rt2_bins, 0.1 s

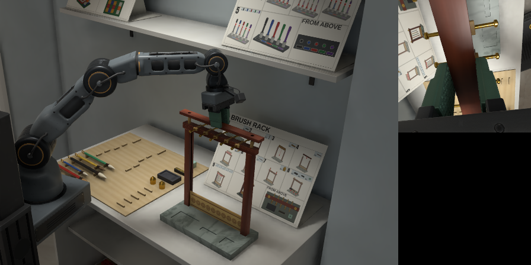R 323 -511 388, -4 -14 -99, -96 28 0, 27. Base. Camera -915 -1003 986, 82 37 -43, 42 -91 2

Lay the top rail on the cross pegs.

0 128 128 127 129 128 128 255 128 128 128
